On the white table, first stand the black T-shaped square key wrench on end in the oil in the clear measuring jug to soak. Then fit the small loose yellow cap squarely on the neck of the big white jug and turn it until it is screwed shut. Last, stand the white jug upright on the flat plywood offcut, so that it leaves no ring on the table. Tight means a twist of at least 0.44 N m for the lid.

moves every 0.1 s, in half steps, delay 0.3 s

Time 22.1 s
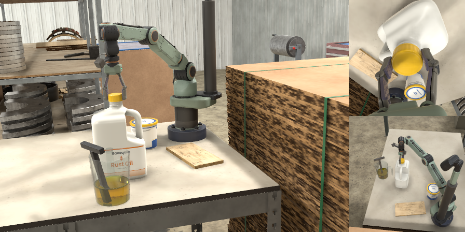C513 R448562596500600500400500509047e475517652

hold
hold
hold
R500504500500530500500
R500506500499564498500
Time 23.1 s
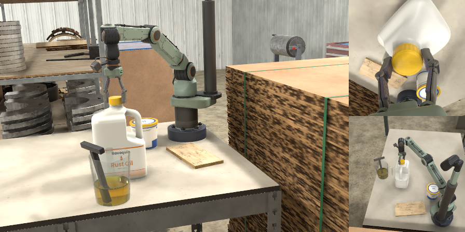C513 R448564596499600500410499544047e478514653

R502510499499646498500
R502510499499646498500
R502510499497644500500
R502512499497644500500
R502512496497644500500
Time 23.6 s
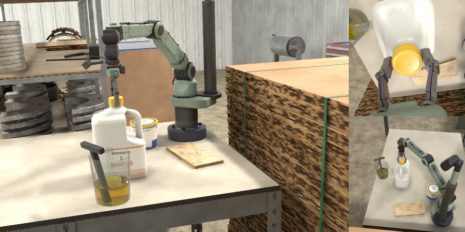C513 R448564596500600501490499600047e480511654

R502512496497646500500
R500514497498646501500
R500514497498646501500
R500514497498646501500
R499516498498646501500
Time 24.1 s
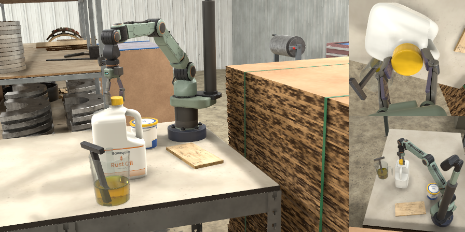C513 R448564596500600501580499560047e481510655

R499516498500646500500
R499518498500646500500
R499518498500644500500e497526478
R499518498500636500500e495528476
R500518500502626499500
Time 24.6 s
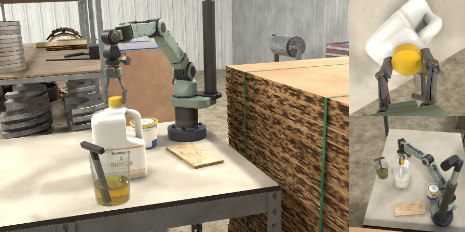C513 R448564596500600500592500461047e481511654

R499518498502610499500
R499518498502594499500
R499518498502578499500
R498518501502566499500
R502518499500556497500
